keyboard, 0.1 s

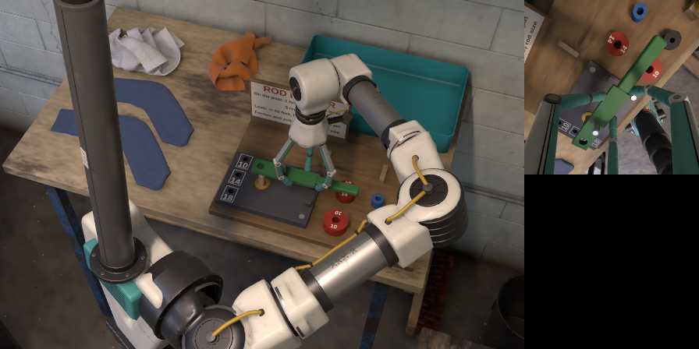R 81 1214 909, 0 100 0, -24 0 -97, 49, tips 0 -17 197, 31 21 200, -31 21 200. Camera 1330, -1 80 60, 100 1 0

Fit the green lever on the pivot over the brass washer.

> d1 f2 w1 x15
